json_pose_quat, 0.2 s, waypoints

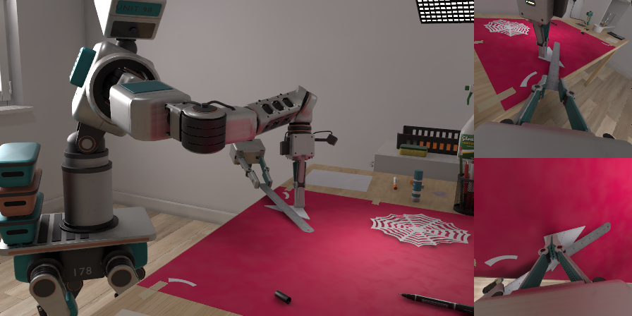R 550 -546 18, -6 -24 -97, -25 -94 25, 0. L 506 -391 36, -2 -91 -41, -100 2 0, 27. Camera -11 -1592 396, 33 92 -22, 94 -34 3
{"right": {"position": [0.550, -0.546, 0.018], "rotation": [0.123, 0.984, -0.128, -0.015], "gripper": 0.000}, "left": {"position": [0.506, -0.391, 0.036], "rotation": [0.387, 0.586, -0.601, 0.381], "gripper": 0.027}}

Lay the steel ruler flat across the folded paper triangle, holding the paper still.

{"right": {"position": [0.550, -0.546, 0.015], "rotation": [0.123, 0.984, -0.128, -0.017]}, "left": {"position": [0.510, -0.393, 0.026], "rotation": [0.382, 0.596, -0.590, 0.388], "gripper": 0.016}}
